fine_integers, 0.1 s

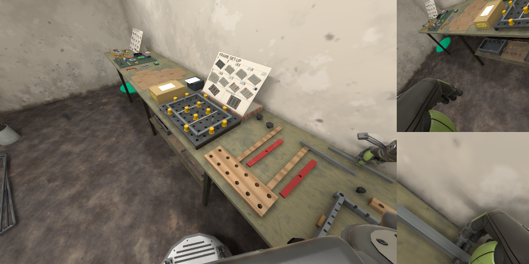R 308 -840 835, 0 0 -100, 48 -88 0, 11, tips 15 34 124, 24 60 125, 6 60 125, -10 40 65, -22 39 58. L 302 429 1179, 0 0 -100, -100 0 0, 96, tips 15 12 123, 21 -106 124, 4 -106 125, -13 -107 122, -28 -104 102. Base. Head -10 45. Camera 100 -16 1390, 70 -12 -71, -18 -98 0
30784,-83977,83528,-30379,-7807,0,1107,1515,3376,12374,2370,6010,12465,626,5958,12523,-960,4008,6465,-2159,3933,5838,30152,42900,117926,-22207,22196,18,9600,1507,1199,12309,2111,-10566,12424,398,-10619,12530,-1254,-10690,12154,-2814,-10437,10222,0,0,0,-1762,7841

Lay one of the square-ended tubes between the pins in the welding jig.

30791,-83974,83620,-30385,-7802,-5,0,1642,4994,11883,2280,5295,12310,613,5310,12222,-960,4006,6174,-2050,3980,5556,30148,42907,117928,-22219,22204,8,9600,1503,1195,12310,2112,-10563,12425,398,-10616,12531,-1257,-10692,12153,-2817,-10435,10224,10,24,-1,-1751,7843
